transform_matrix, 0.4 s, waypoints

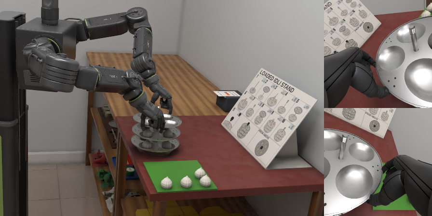R 472 -235 111, 3 17 -98, 99 -15 0, 31, tips 12 9 105, 13 69 105, 5 37 62, -8 34 55, -17 33 50. L 499 -64 111, -3 -16 -99, -99 15 0, 33, tips 13 -9 105, 11 -73 105, 5 -36 61, -8 -34 54, -17 -33 49. Base. Camera 463 -1672 703, 2 94 -33, 100 1 9
right matrix: 0.145 0.989 0.029 0.472 0.974 -0.148 0.172 -0.235 0.175 0.003 -0.985 0.111; gripper: 0.031; thumb: 0.012 0.009 0.105; index: 0.013 0.069 0.105; middle: 0.005 0.037 0.062; ring: -0.008 0.034 0.055; little: -0.017 0.033 0.050
left matrix: -0.145 -0.989 -0.027 0.499 -0.975 0.147 -0.164 -0.064 0.166 0.003 -0.986 0.111; gripper: 0.033; thumb: 0.013 -0.009 0.105; index: 0.011 -0.073 0.105; middle: 0.005 -0.036 0.061; ring: -0.008 -0.034 0.054; little: -0.017 -0.033 0.049
base: 0.000 0.000 0.000

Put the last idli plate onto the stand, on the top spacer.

right matrix: 0.147 0.989 0.029 0.471 0.974 -0.149 0.171 -0.243 0.173 0.003 -0.985 0.112; gripper: 0.038; thumb: 0.015 0.005 0.105; index: 0.013 0.076 0.106; ring: -0.008 0.034 0.054; little: -0.018 0.033 0.050
left matrix: -0.149 -0.988 -0.028 0.500 -0.975 0.152 -0.165 -0.057 0.167 0.003 -0.986 0.111; gripper: 0.032; index: 0.013 -0.071 0.106; ring: -0.008 -0.034 0.055; little: -0.018 -0.033 0.049
